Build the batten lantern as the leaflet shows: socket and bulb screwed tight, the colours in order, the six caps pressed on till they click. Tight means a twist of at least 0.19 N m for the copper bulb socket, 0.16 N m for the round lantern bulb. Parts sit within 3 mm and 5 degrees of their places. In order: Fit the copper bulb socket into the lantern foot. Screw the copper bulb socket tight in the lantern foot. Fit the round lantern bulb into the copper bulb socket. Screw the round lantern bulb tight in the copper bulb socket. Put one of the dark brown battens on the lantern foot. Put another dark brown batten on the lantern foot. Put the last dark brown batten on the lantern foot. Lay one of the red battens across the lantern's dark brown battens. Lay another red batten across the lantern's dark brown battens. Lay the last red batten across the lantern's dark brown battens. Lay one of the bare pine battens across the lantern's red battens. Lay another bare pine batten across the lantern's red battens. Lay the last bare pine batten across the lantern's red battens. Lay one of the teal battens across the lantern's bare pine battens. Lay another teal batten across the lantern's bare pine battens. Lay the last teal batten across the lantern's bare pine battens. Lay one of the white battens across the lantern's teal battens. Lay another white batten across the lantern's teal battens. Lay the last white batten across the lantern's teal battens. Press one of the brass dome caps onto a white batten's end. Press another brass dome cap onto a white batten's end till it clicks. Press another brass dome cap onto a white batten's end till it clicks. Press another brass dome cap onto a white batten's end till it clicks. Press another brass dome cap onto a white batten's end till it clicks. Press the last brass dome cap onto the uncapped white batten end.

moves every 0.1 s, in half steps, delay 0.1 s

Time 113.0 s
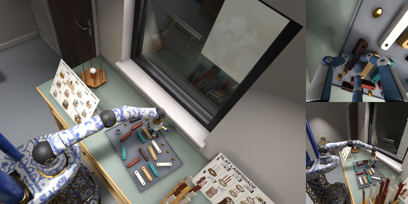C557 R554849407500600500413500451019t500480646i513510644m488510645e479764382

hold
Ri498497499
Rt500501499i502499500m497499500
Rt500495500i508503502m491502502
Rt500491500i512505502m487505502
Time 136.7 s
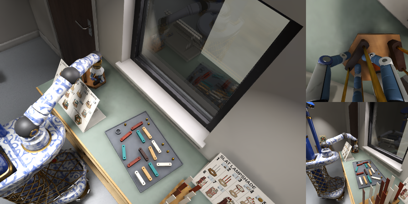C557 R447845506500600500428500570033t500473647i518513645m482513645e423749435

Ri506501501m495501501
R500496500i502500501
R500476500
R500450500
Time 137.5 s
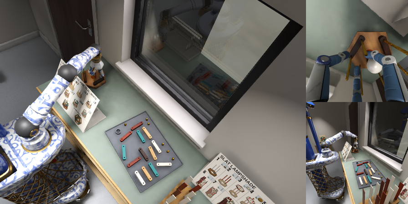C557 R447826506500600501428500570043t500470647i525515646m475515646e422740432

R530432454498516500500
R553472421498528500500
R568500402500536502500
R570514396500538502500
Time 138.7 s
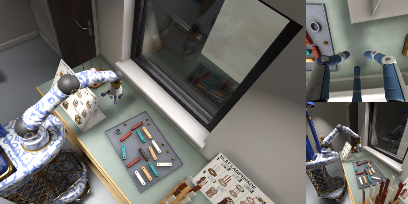C557 R486823447500600500495500600043t500470647i525515646m475515646e433719399

R570520396498538500500
R569520398498538500500
R569520398500538500500
R570520396500538500500
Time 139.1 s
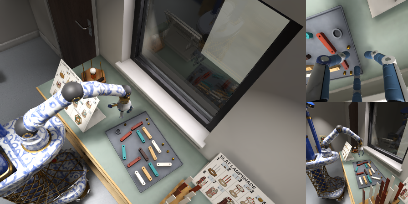C557 R501827424500600500525500597043t500470647i525515646m475515646e439721391

R570520396500538500500
R568520395499538498500
R568520395499538498500
R569520398500536500500
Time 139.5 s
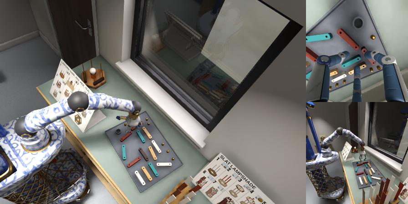C557 R516832400500600500552500586043t500470647i525515646m475515646e447727382

R569520398500538500500
R567522397499538498500
R561526406500534498500
R553530421500528498500
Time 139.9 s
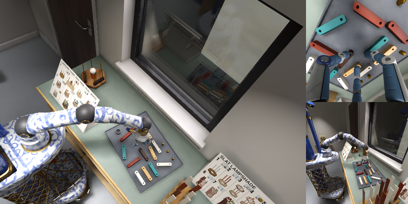C557 R531837378499600500574501567043t500470647i525515646m475515646e455740374

R533532453499518498500
R513532483499508498500
R503520497
hold
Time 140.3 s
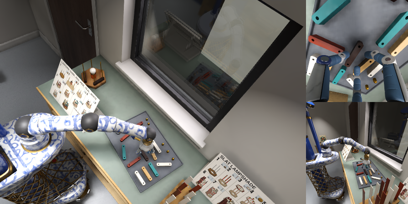C557 R536843369499600500581500558043t500470647i525515646m475515646e460752369

hold
hold
hold
hold
R500514500t500506500i496497500m504497500
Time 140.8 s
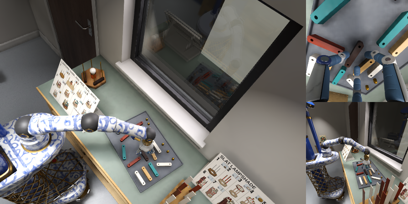C557 R536844369500600500581500558043t500470647i525515646m475515646e460752369

R500528502t500511500i491494500m509495500
R500532502t500503499i496498499m503498499
R498528500t500501500i499500500m501500500
R500520500t500503500i497498500m503498500
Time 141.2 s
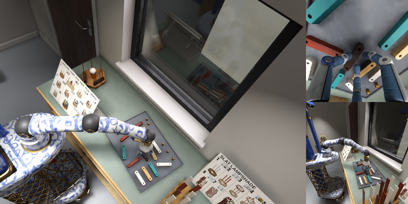C557 R536849369500600500581500558029t500478646i520511646m480512646e461755369

R500512500t500503499i497498499m503498499
Rt500506498i493495497m507496497
hold
Rt500506498i496496498m504496498
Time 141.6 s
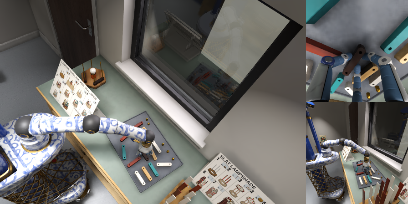C557 R536852369500600500581500558026t500478646i517511646m482511645e461757369

Ri498497499m501497500
Ri499497500
Ri499496500m500496500
hold
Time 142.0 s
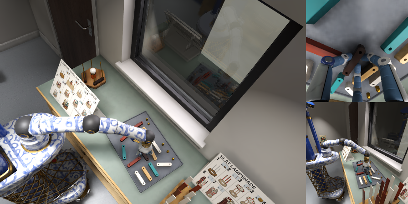C557 R536852369500600500581500558024t500479646i516511645m484511645e461757369

R500498500
R500494500
R500484500
R500470502i500495499m500496499
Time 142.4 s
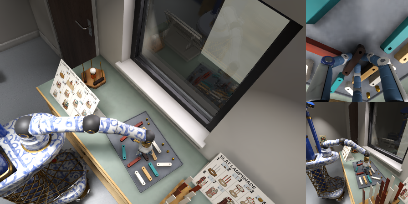C557 R536851369500600500581500558024t500478646i515511646m484510645e461756369

R495448511500506500500
R487436528500516500500
R470444561500534500500
R454460593501552502500i500496499m499496500
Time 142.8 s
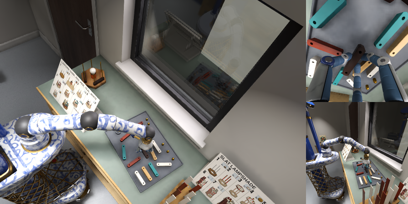C557 R535841372500600500584500554024t500478646i516510646m484510645e459748371

R448470608501560502500
R445474610500562502500
R445472610500562502500
R447472610500562500500
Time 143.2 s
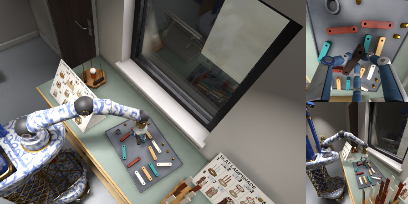C557 R524834394500600500599500513024t500478646i516510646m484510646e451735384

R445474610502562500500
R446474608501562502500
R446472608501562502500
R445472610500562502500
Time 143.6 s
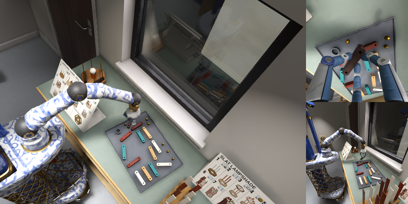C557 R513828418500600500594500466024t500478646i516510646m484510646e442728399

R445474610500562502500
R447474610502562500500
R448474608502562500500
R446472608500564502500
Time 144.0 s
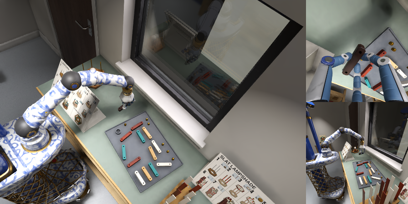C557 R501822443500600500568500427024t500478646i516510646m484510646e432727412

R445472610500564502500
R445474610500562500500
R446474608500562500500
R446476606502562500500
